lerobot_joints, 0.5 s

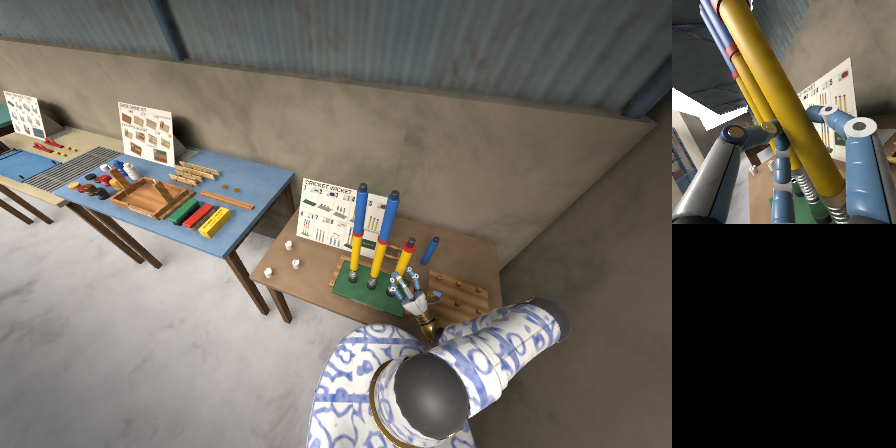R joints 66 93 14 109 75 94 -48, 423 -55 194, 74 54 39, 57 -19 -80, 18, tips 0 -8 145, 33 17 146, -5 1 144. Torso joints 575. Base. Camera 18 153 917, 66 2 -75, 2 -100 0
{"j1.pos": 66.2, "j2.pos": 93.3, "j3.pos": 13.9, "j4.pos": 108.8, "j5.pos": 75.0, "j6.pos": 94.3, "j7.pos": -47.8, "grip.pos": 13, "thumb_x.pos": 0.0, "thumb_y.pos": -8.2, "thumb_z.pos": 144.7, "index_x.pos": 33.4, "index_y.pos": 17.0, "index_z.pos": 146.3, "middle_x.pos": -5.1, "middle_y.pos": 1.0, "middle_z.pos": 144.1, "t1.pos": 574.6, "forward.pos": 0.0, "left.pos": 0.0, "turn_left.pos": 0.0}

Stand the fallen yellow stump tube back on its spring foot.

{"j1.pos": 66.2, "j2.pos": 93.4, "j3.pos": 13.9, "j4.pos": 108.8, "j5.pos": 75.0, "j6.pos": 94.3, "j7.pos": -47.8, "grip.pos": 15, "thumb_x.pos": 0.0, "thumb_y.pos": -9.3, "thumb_z.pos": 144.8, "index_x.pos": 34.5, "index_y.pos": 16.9, "index_z.pos": 146.3, "middle_x.pos": -6.7, "middle_y.pos": 2.0, "middle_z.pos": 144.4, "t1.pos": 574.4, "forward.pos": 0.1, "left.pos": 0.1, "turn_left.pos": 0.0}
